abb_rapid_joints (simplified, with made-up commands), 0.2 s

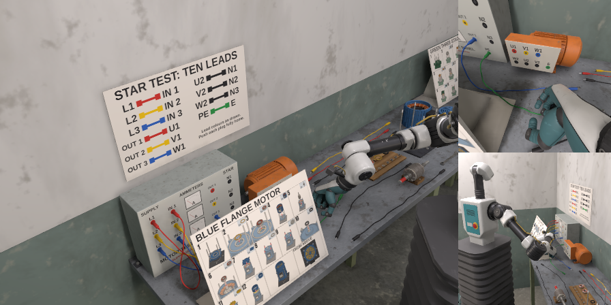R joints -17 55 115 -148 58 -90, 380 -305 68, 25 45 -85, 61 -76 -22, 10, tips 17 29 106, 17 65 108, 6 43 74, -10 41 66, -21 39 60. Torso joints 448. Base. Camera 456 801 1004, 16 -84 -52, -99 -13 -9
MoveAbsJ [-16.6,55.2,114.8,-148.0,58.5,-89.8], v10, fine, tool0;
g_MoveTo 10.4;
Set_thumb [17.2,28.9,105.9];
Set_index [17.4,65.5,107.9];
Set_middle [6.2,43.2,74.2];
Set_ring [-9.8,40.6,65.9];
Set_little [-21.1,38.9,59.6];
Set_torso [448.2];
Set_base [0.0,0.0,0.0];

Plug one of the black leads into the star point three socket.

MoveAbsJ [-21.7,59.3,117.2,-150.3,53.1,-93.0], v150, fine, tool0;
g_MoveTo 10.6;
Set_index [16.9,65.6,108.3];
Set_middle [6.2,43.3,74.5];
Set_ring [-9.9,40.7,65.6];
Set_little [-20.8,38.8,59.7];
Set_base [-0.2,0.0,0.0];
